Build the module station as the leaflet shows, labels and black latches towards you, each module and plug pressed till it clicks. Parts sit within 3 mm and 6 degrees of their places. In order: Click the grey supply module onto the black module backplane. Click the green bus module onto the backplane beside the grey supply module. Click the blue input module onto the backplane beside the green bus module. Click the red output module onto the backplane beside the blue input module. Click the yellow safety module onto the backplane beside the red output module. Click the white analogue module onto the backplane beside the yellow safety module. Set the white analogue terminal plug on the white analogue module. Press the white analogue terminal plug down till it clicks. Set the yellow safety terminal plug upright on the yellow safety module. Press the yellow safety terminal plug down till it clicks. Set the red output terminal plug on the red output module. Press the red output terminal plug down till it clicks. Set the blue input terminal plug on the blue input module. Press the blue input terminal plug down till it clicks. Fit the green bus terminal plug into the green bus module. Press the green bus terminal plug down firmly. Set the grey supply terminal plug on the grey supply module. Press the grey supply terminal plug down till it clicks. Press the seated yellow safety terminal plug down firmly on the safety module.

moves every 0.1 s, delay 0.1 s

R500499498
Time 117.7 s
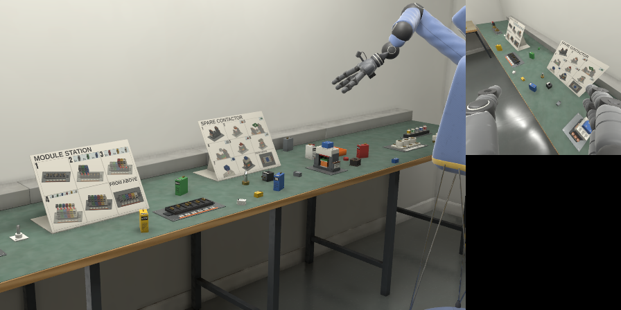C514 R621595935421561498497501600153t500408677i515590678m485590678e724520999

hold
R500500498
Re499501503
Re497499504
Re496498504
Re496499504
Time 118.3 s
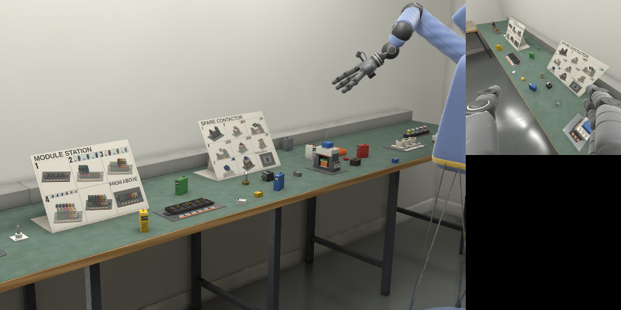C514 R620595935421561498497501600153t500408677i515590678m485590678e722518999

Re495498504
Re494497504
Re494496504
Re494496504
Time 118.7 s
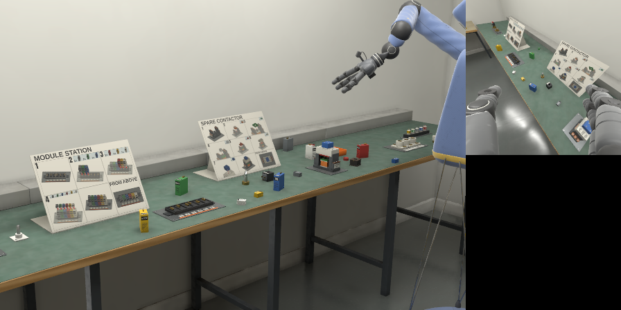C514 R621596935421561498497501600153t500408677i515590678m485590678e720516999

Re493496504
Re493497505
Re493497505
Re493497505
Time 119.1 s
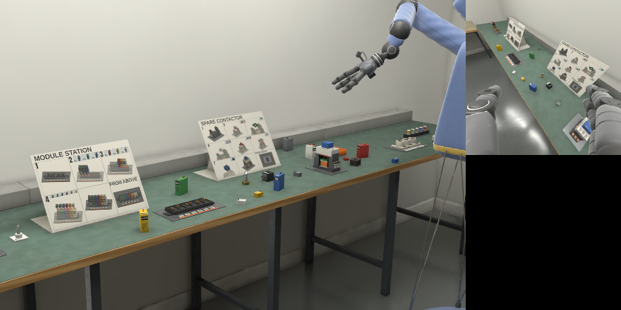C514 R620596935421561498497501600153t500408677i515590678m485590678e716512999

Re493497505
Re494497505
Re494497505
Re494498505
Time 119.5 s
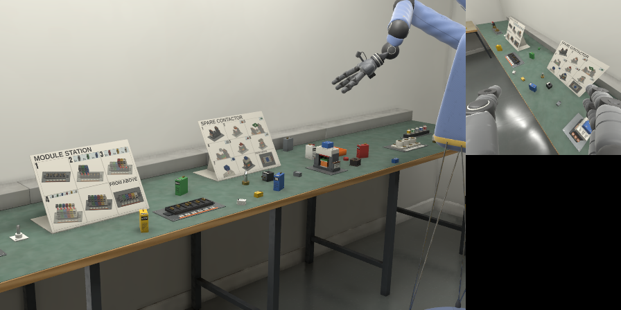C514 R620596935421561497497501600153t500408677i515590678m485590678e712509999

Re494498505
R500499498e495498505
Re495499505
Re496499505
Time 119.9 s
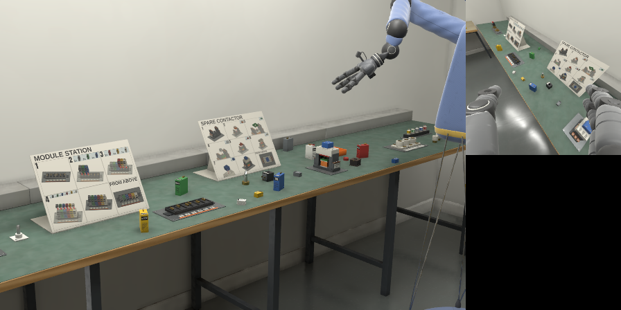C514 R620596935421561498497501600153t500408677i515590678m485590678e709507999

Re497499505
R501498498e498501505
Re499502505
Re500502505
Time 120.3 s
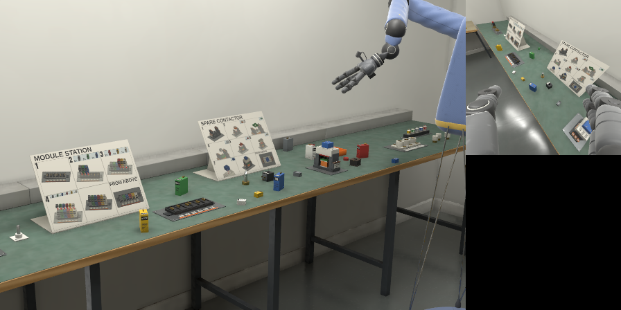C514 R621596935421561498497501600153t500408677i515590678m485590678e707505999

Re500502505
hold
hold
hold
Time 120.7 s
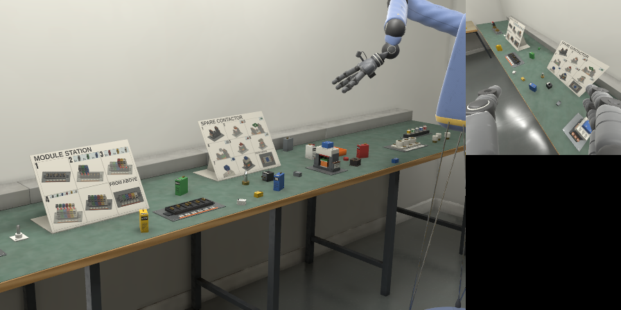C514 R621596935421561498497501600153t500408677i515590678m485590678e706505999

hold
hold
hold
B502503503
B504510509
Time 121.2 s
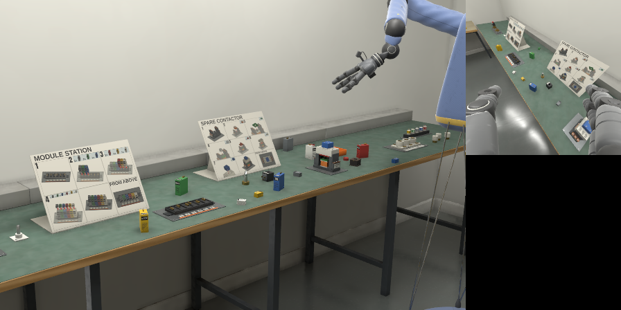C514 R620595934421561497497501600153t500408677i515590678m485590678e705505999

B507518517
B511526524
B514533530
B516540536
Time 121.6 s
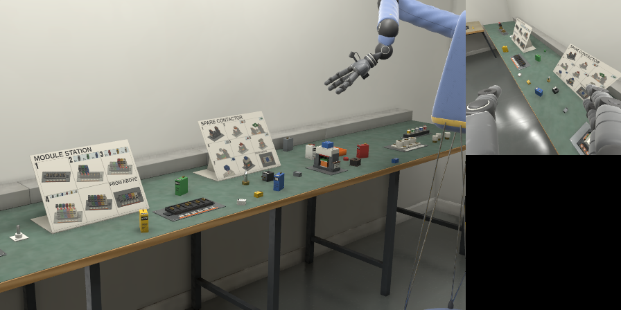C514 R603596916421561491489501599153t500408677i515590678m485590678e683505999

B518546542
B520552547
B522556552
B523560555
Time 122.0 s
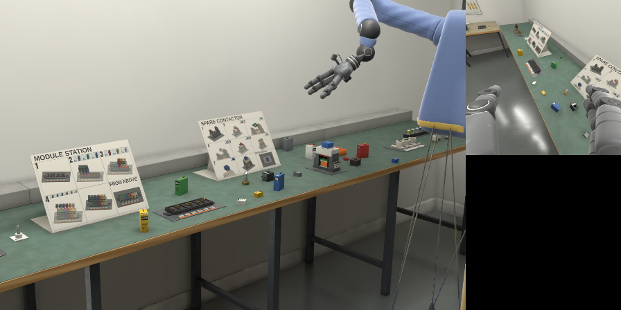C514 R582595886423561481476501597153t500408677i515590678m485590678e643505999

R500499498 B524563557
B524565559
B525565560
B525565559
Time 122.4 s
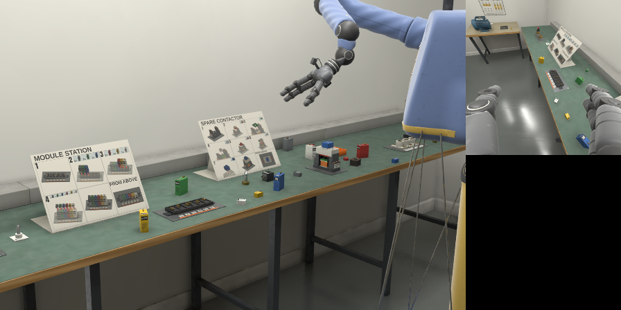C514 R555596832429561466457501590153t500408677i515590678m485590678e597505965

B524564558
B523561556
B522557553
B521554549
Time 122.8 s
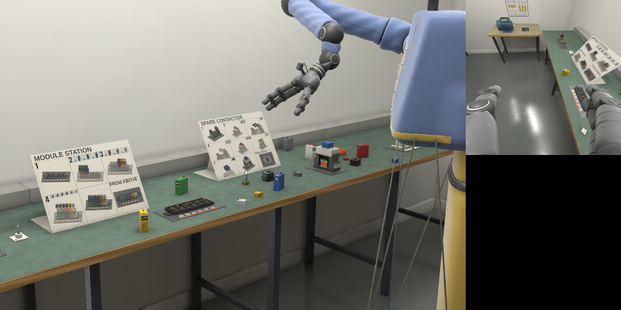C514 R543596790435561456444500583153t500408677i515590678m485590678e560504922

B519549544
B517542539
B514536533
B512529527
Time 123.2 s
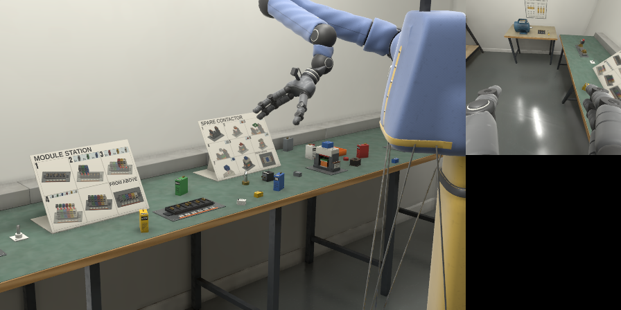C514 R537596751441561448434500575153t500408677i515590678m485590678e539504888

B509521520
B505514512
B502506505
hold
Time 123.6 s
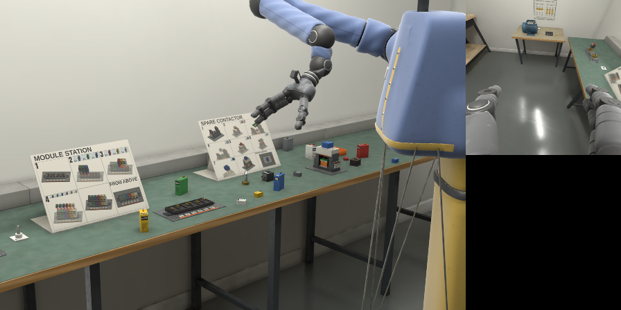C514 R537596741443561446431500573153t500408677i515590678m485590678e532504875

hold
hold
hold
hold
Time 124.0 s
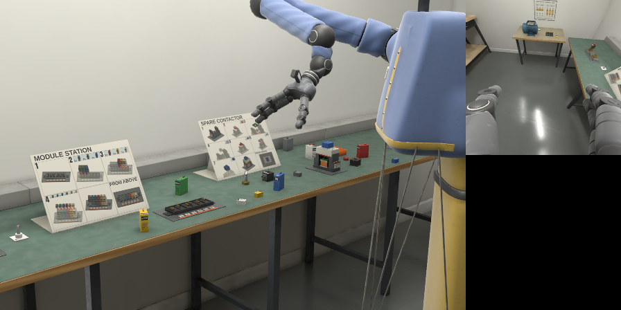C514 R537595743443561445431501573153t500408677i515590678m485590678e532505876

hold
hold
hold
hold
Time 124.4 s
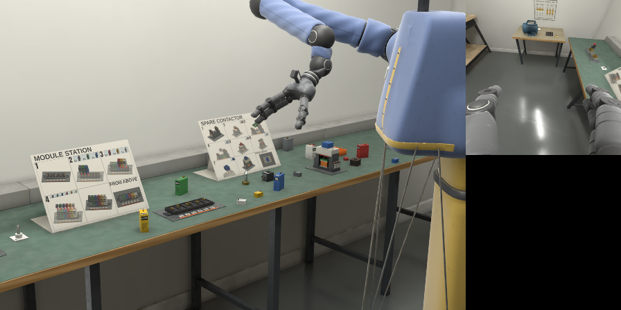C514 R537595742443561445431501573153t500408677i515590678m485590678e532505876

R499502508498503496500t500503500i500497500m500497500
R496504518497506491500t500512500i500489500m500489500
R494503527496509488500i500489500m500489500
R494502531495511487500t500510499i500489499m500489499
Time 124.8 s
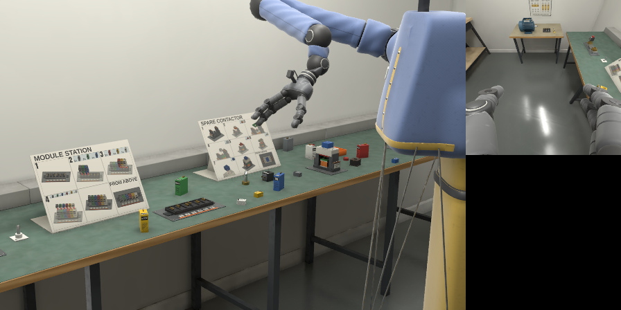C514 R535597750445565447439511578140t500418677i515580679m485580679e533507886

R494502532494512487500t500508499i500490499m500490499
R494502532495512488500t500507500i500489500m500489500
R494502533495513489500t500506500i500488500m500488500e509506542
R494502535495514489500t500506500i500488500m500488500e512502542
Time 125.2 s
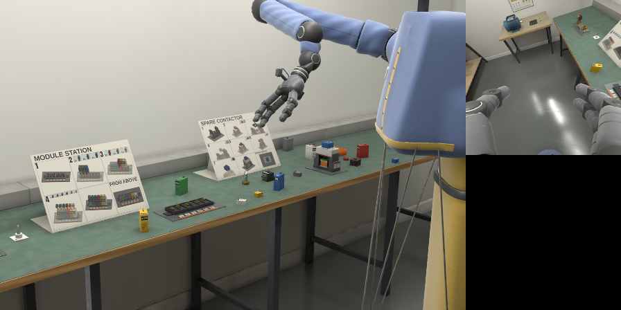C514 R532598765448570451458529586118t500427677i515568678m485568678e536510903

R494501536495514490500t500507500i500488500m500488500
R495501536495514490500t500508500i500495500m500495500
R494502537495515491500t500508500i500495500m500495500
R494502538495515491500t500509500i500496500m500496500
